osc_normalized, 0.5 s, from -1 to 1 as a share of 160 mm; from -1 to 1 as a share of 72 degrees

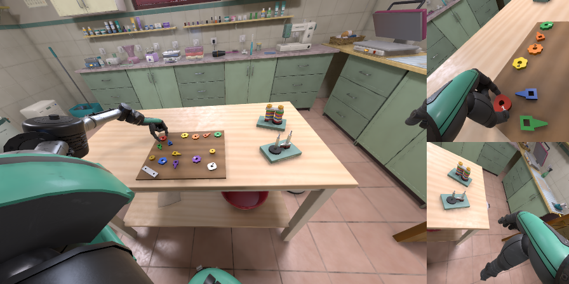R 417 -107 1144, 0 0 -100, 100 0 0, 96, tips 15 -12 123, 21 106 124, 4 106 125, -13 107 122, -28 104 102. L 464 649 826, -1 -26 -97, -100 4 0, 22, tips 15 -18 125, 15 -68 126, 6 -43 67, -10 -41 60, -21 -40 54. Base. Head 34 34. Camera 134 50 1291, 60 46 -65, 56 -83 -8

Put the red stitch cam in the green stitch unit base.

[0.000, 0.000, 0.000, 0.000, 0.000, 0.000, -1.00, 0.000, 0.000, 0.000, 0.000, 0.000, 0.000, 0.000, 0.000, 0.000, 0.000, 0.000, 0.000, 0.000, 0.000, 0.000, 0.189, -0.536, 0.244, -0.005, 0.002, 0.115, 0.84, -0.002, 0.008, 0.000, -0.003, -0.011, 0.001, 0.001, -0.005, 0.001, 0.000, -0.007, 0.007, -0.004, -0.002, 0.003, 0.000, 0.000, 0.000, 0.000, 0.000]
